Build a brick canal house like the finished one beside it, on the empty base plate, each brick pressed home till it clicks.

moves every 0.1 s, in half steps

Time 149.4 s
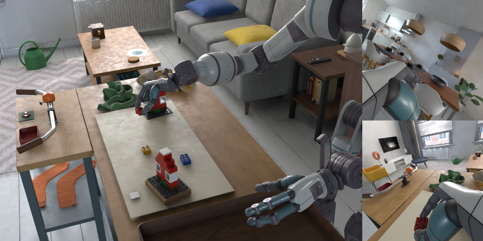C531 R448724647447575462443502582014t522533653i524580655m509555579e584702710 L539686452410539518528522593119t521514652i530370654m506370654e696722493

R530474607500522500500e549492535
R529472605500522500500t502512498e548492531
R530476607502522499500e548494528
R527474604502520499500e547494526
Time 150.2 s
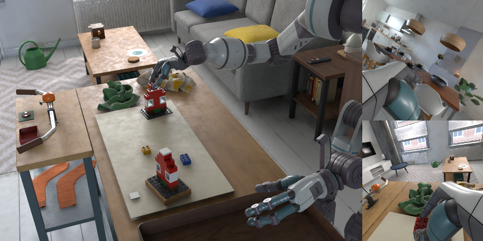C531 R459715685440575473462503592014t522533653i524580655m509555579e604698722 L539686452410539518528522593119t521514652i530370654m506370654e696722493

R509510534
R505514516
R501510504
hold
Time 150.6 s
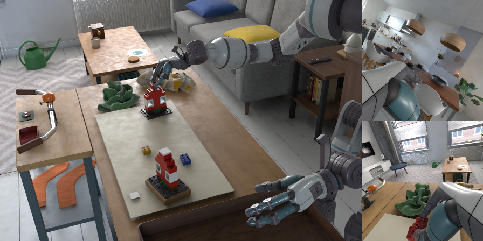C531 R460717688440575473462502592014t522533653i524580655m509555579e607698723 L539686452410539518528522593119t521514652i530370654m506370654e696722493

hold
hold
R500500500502500499500
R498502501500500497500
R498504501
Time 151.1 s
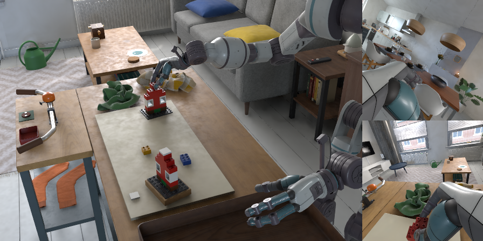C531 R459717689441576474462502592014t522533653i524580655m509555579e607698723 L539686452410539518528522593119t521514652i530370654m506370654e696722493

R500506500
R502506499
R500506500
R500508500
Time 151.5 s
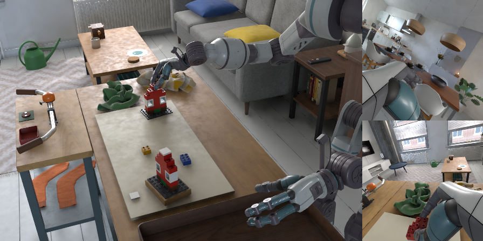C531 R459718689441576473462503592014t522533653i524580655m509555579e607698723 L539686452410539518528522593119t521514652i530370654m506370654e696722493

R500510500
hold
hold
hold
R500506500t501506499i500494499
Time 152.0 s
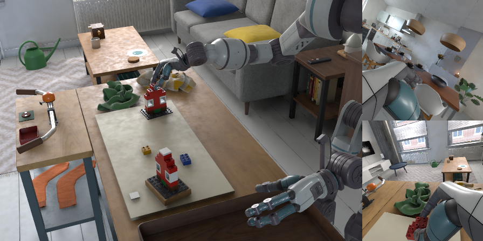C531 R460718689441576473462502592014t523533653i524580655m509555579e607699722 L539686452410539518528522593119t521514652i530370654m506370654e696722493

R500504500t500501500i500500501
Rt500499500i500501500
R500500500
R500484500t500499500i500500499
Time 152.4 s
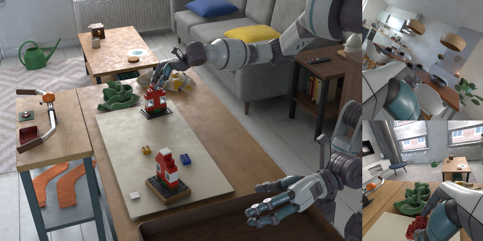C531 R460718689441576473462503592017t523531654i524582655m509555579e607699722 L539686452410539518528522593119t521514652i530370654m506370654e696722493

R498468501t500499500i500501500e492488509
R495460507t500495500i500505500m500500501e489484512
R493466516501500502500t499493500i498508500m500499507e492484512
R489478527t499496499m500500507e495488509
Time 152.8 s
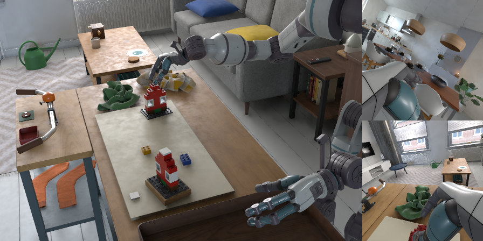C531 R459711691440576474462502592024t523526654i523587655m509554582e605696724 L539686452410539518528522593119t521514652i530370654m506370654e696722493

R485492533m500500507e498492507
R487504528t499501500m500500507e500496503
R491512518m500500506e503500500
R496518508m500500503e506504498
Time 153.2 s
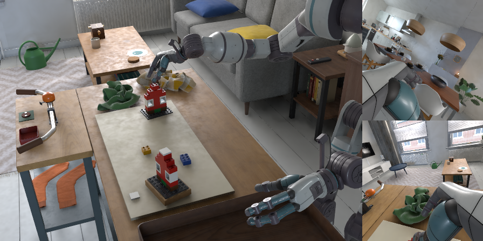C531 R456712695440576474462502592025t522526653i522590655m509555591e605695725 L539686452410539518528522593119t521514652i530370654m506370654e696722493

R501522502m500500502e506508495
R504524502m500500502e509508495
R507532502e515510496
R508538507500502500500e516510495
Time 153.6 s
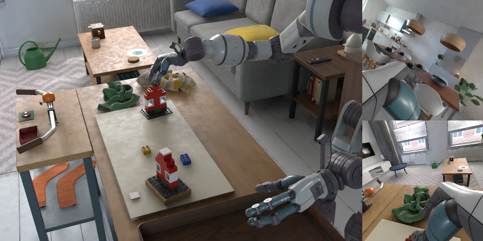C531 R457715696440575473462502592024t527527653i522590655m509554592e607696724 L539686452410539518528522593119t521514652i530370654m506370654e696722493

R508542507t494499500e517510496
R508536509t489499500
R505530509t487498500
R495508504t482498500
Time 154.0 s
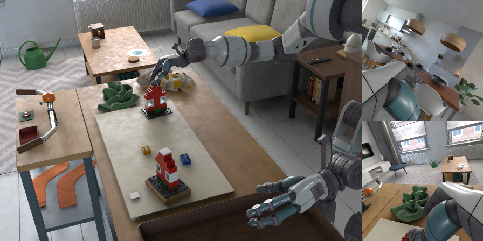C531 R459717697439574472462503592025t535527653i522590655m509555593e610697724 L540686452410539518528522593119t521514652i530370654m506370654e696722493

R485488497t479499499
R477472490t481499499
R480466488t481500498e467484506
R488476492t490500499
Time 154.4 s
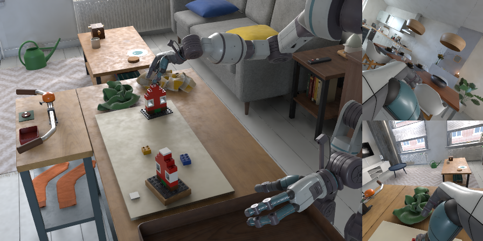C531 R455712695440575474462502593026t513526652i522590655m509555593e605696724 L539686452410539518528522593119t521514652i530370654m506370654e696722493

Rt503501501
R500498500t509501501
Rt510501501
hold
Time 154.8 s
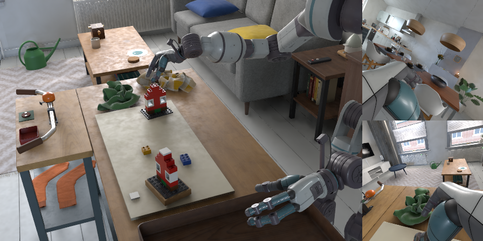C531 R455711695440576474462502593025t520527653i522590655m509555593e604695725 L539686452410539518528522593119t521514652i530370654m506370654e696722493

Rt502499501i500502500
Rt500490502i499511501
Rt500476502i499523501
Rt500466499i499533498
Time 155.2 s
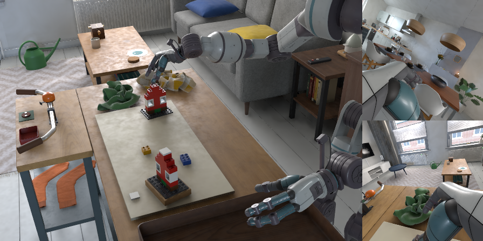C531 R455711695440576474462502593049t521511655i521606657m509555593e604695725 L539686452410539518528522593119t521514652i530370654m506370654e696722493

Rt501471497i501526497
Rt501481497i501517497
Rt500491498
Rt500496499i500503499
hold
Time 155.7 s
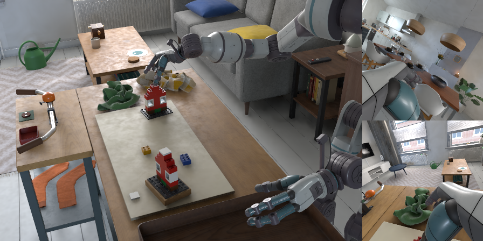C531 R455711695440576474462502593085t522486652i522629653m509555593e604695725 L539686452410539518528522593119t521514652i530370654m506370654e696722493

hold
hold
R500494487t500505501i500495501
R499490470t500509502i500489502
R498494443t500511501i500487501
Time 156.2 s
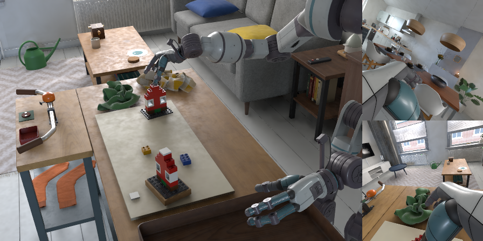C531 R455710693440576474462502593078t522491653i522624654m509555593e602695724 L539686452410539518528522593119t521514652i530370654m506370654e696722493

R496506421501496502500t499511501i499487501e469506484
R494514410504484502500t499511500i499489500e475498492
R494514413510472502500t500511500i500489500e483488504
R495512427511466504500t500510500i500489495e492482512
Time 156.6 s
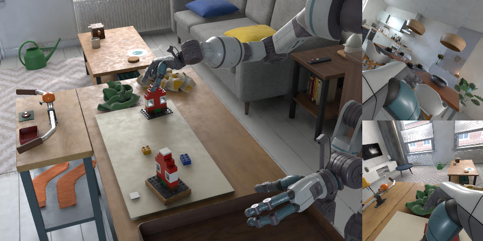C531 R454712676441576471454498589057t521504654i521608654m509555593e597695723 L539686452410539518528522593119t521514652i530370654m506370654e696722493

R495514437512462506500t500509498i501489489e496476521
R496510441512460506500t500509492i502490484e496470524
R495508443512460506500t502510486i503491485e493468523
R495508443512460506500t503510482i502497492e489466522
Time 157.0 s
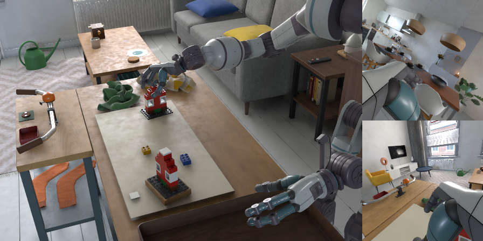C531 R453714663447577464433489573036t522517647i524593638m509555593e596690727 L539686452410539518528522593119t521514652i530370654m506370654e696722493

R495510443512460506500t502505490i501497497e484464521
R496512441512460506500t500505493e479460522
R496508441512460506500t499501500i500499499e473452524
R495508443512460506500t500504498i500497498m500500497e467450519
